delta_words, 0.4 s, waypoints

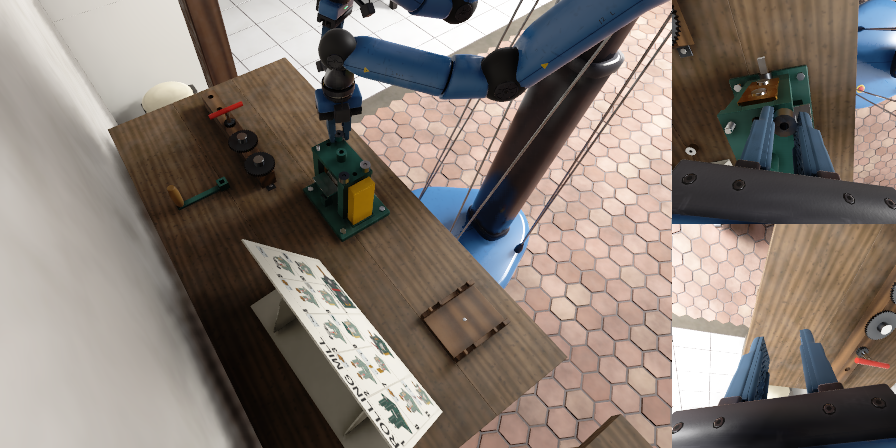R -24 640 945, -17 99 -3, -46 -11 -88, 34. L -4 703 691, 0 100 0, 98 0 21, 23. Base. Camera 880, -1 85 53, 100 1 0

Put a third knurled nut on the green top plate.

R right 1 up 1 ccw 1 L right 0 cw 53 close 23 B500500500
